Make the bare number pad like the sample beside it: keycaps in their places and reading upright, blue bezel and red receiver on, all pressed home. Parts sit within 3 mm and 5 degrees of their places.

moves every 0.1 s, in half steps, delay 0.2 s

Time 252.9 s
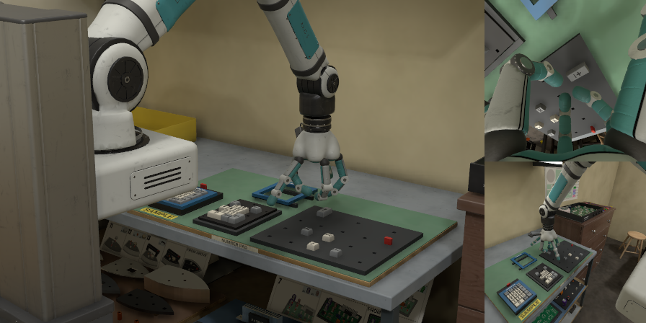C518 R541652655500600499579499439020t500482633i613463629m511515633r489514633l388464629e494515603

hold
hold
hold
hold
R501508498
R501520498
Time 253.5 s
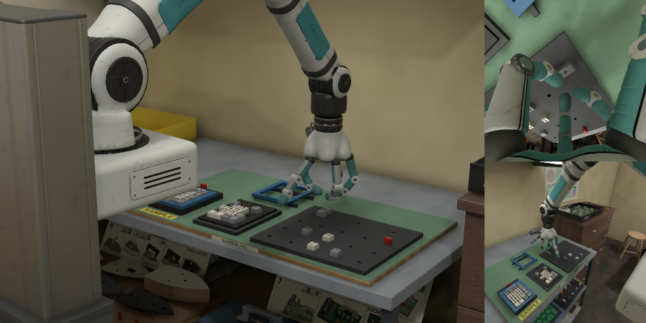C518 R545651655500600500579500439020t500482633i613463629m511515633r489514633l388464629e496516603

R501526498
R501526498
R499522497
R499518497
R499512497
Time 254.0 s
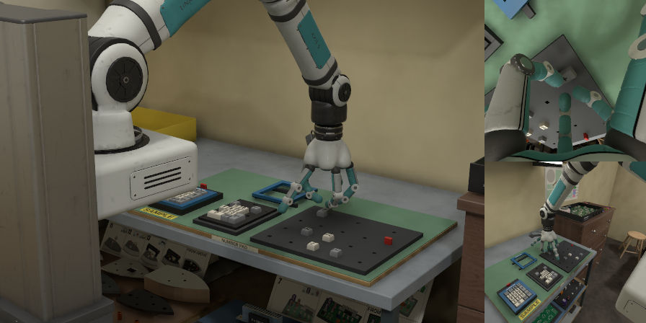C518 R545657656500600499579500439020t500482633i613463629m511515633r489514633l388464629e497520604

R499508497
hold
hold
Rt500502500m499499500r502498500
Rt500505500m497496500r504496500
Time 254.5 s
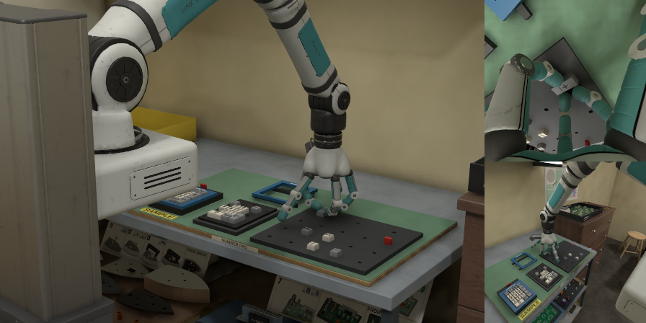C518 R545660656500600500579500439020t500482633i613463629m511515633r489514633l388464629e498522605

hold
Rt500505500m497496500r504495499
Rt500502498i499500501m499498498r501497497
Rt500504496i496501504m498497496r502496495l503501503
Rt500506494i494502505m497495495r503494494l506502505
Ri494502505
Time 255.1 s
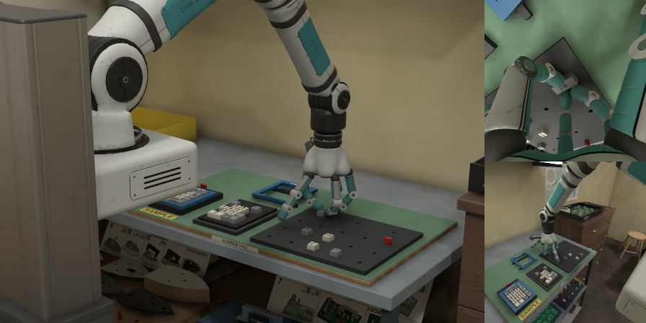C518 R545660656500600500579500439015t500484634i613463629m509513634r492513635l388464629e498522605

Ri494502505m498496497l506502505
Ri494502505r502494497l506502505
Ri494502505m499495497l506502504
Ri494502504l506502504
Ri495502503r501494496l507502504
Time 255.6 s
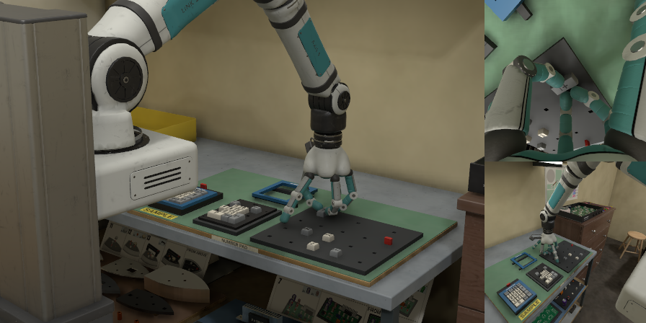C518 R545660656500600500579500439015t500484633i605466636m508513633r492513633l395466636e498522605

Rl507502504
R501496498i495502503l507502504
R501494498i494502503l506502503
R501490498
R499488497i496501502r500494496l505501503
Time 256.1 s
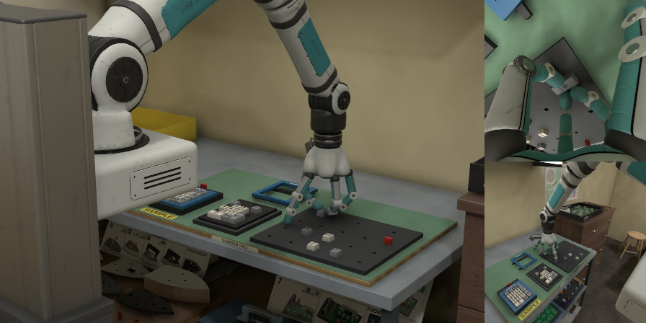C518 R545660656500600499579500439015t500484633i597468641m508513633r492513633l404469641e498522605

R499486497i496501502m500495497l503501502
R494482498
R472474495
R444468489
R410472486
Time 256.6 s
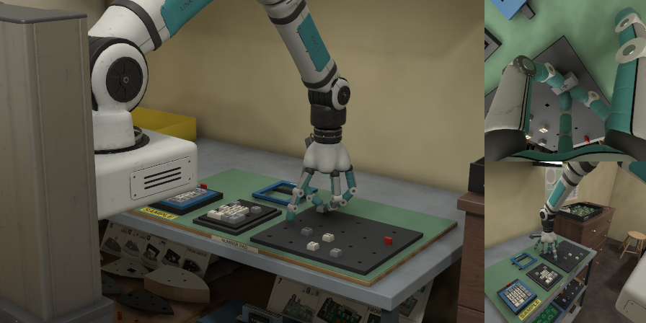C518 R544657656500600500579500439015t500484633i590470645m508513632r492513633l410471645e497520604

R388480483
R378492481500502500500
R382502481r499493497l501500500
R402508485
R429510488
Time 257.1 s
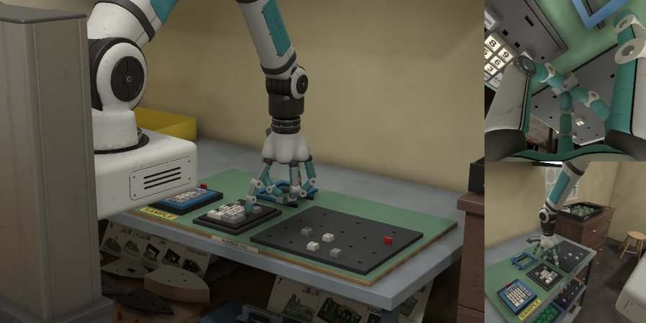C518 R519652652501600500579499438015t500484633i589471645m508513632r492513633l410471645e484507603

R464508492
R489506495
Rm501495498
hold
hold
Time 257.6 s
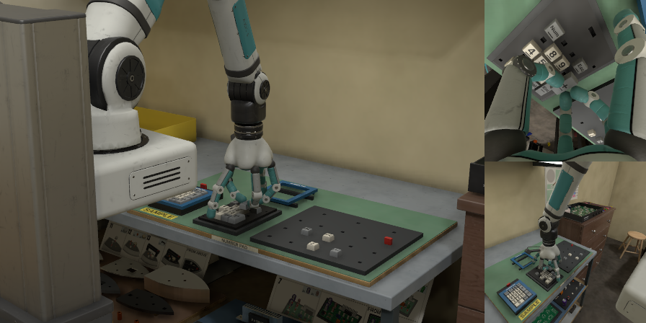C518 R503654650501600500578499438015t500484633i589471645m508513632r492512633l411471645e477504604

R501502498t500508493
R503508499502498501500t500509493m501494497r499493497
R501508498r499492497
R501506498
R499506497
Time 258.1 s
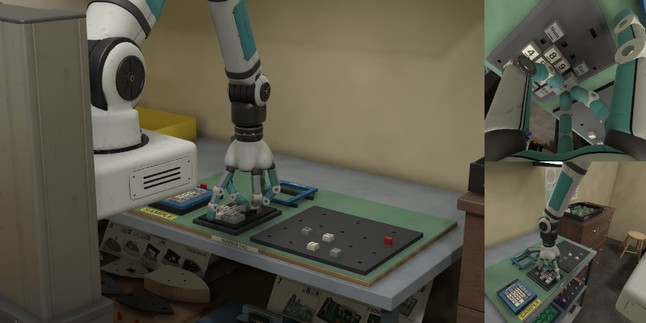C518 R504655650500600500579500438015t500484633i589471645m508513632r492513633l411471645e478505605

R499506497
R499506497
R501506498
R501508498
R499508497
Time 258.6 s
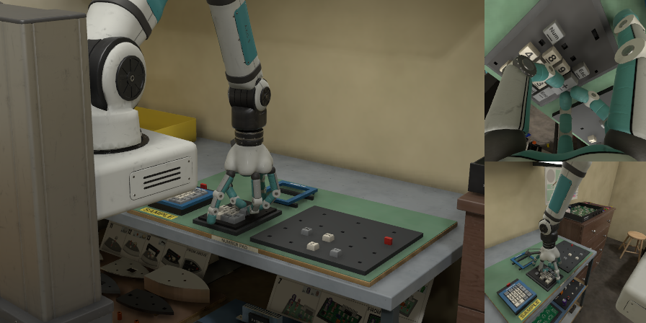C518 R503657650500600500579500439015t500484633i589471645m509513632r492512633l411471645e478506606

R499508497
R499508497
Rt500508494m502493498r498492496
hold
hold
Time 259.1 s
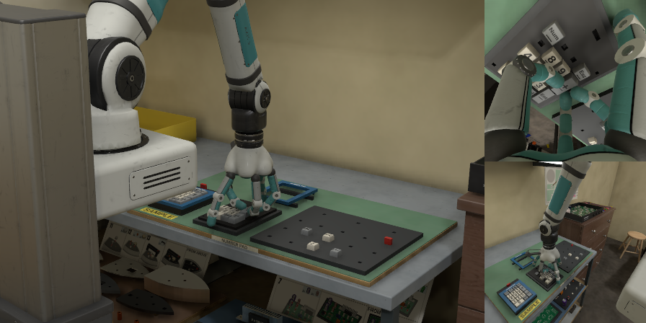C518 R503658650500600500579500439015t500484632i589471645m509513632r492513633l411471645e479507607

R499502497
R498498499t500506496m500496498r500495497
R498496499t500502498m501498499r500498499
Rt500499500m500501500r500501500
R498498499r499501500
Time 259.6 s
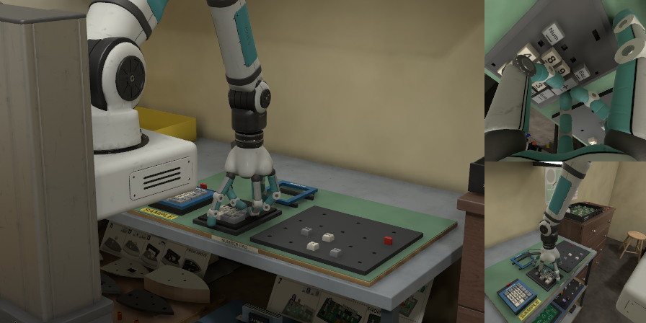C518 R503658650500600500579500439015t500484632i589471645m509513633r492513633l411471645e479507606

Rt500498500m501501500
Rt500499500i502500499m501501500r499501500l498500499
Ri506498497r498502500l494498497
R501492498i513496492m501501500r499501500l488496494
R499488497i515495491l483494490
